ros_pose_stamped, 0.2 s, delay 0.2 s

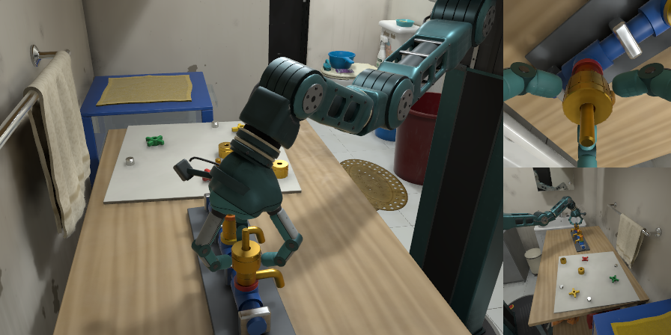R 710 171 101, 0 0 -100, -100 -8 0, 47, tips 0 -32 136, 28 16 137, -28 16 137. Base. Camera 968 602 504, -47 -75 -46, -85 53 0
pose: {position: {x: 0.7099, y: 0.1711, z: 0.1011}, orientation: {x: 0.734, y: -0.679, z: 0.002, w: 0.000}}
gripper: {position: 0.0473}
thumb: {thumb_x: 0.0000, thumb_y: -0.0318, thumb_z: 0.1360}
index: {index_x: 0.0277, index_y: 0.0160, index_z: 0.1366}
middle: {middle_x: -0.0278, middle_y: 0.0161, middle_z: 0.1368}
base: {forward: 0.0000, left: 0.0000, turn_left: 0.000}

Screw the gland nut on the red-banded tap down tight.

pose: {position: {x: 0.7097, y: 0.1709, z: 0.1009}, orientation: {x: 0.740, y: -0.672, z: -0.001, w: -0.003}}
gripper: {position: 0.0392}
thumb: {thumb_x: 0.0000, thumb_y: -0.0279, thumb_z: 0.1370}
index: {index_x: 0.0236, index_y: 0.0130, index_z: 0.1366}
middle: {middle_x: -0.0238, middle_y: 0.0140, middle_z: 0.1369}
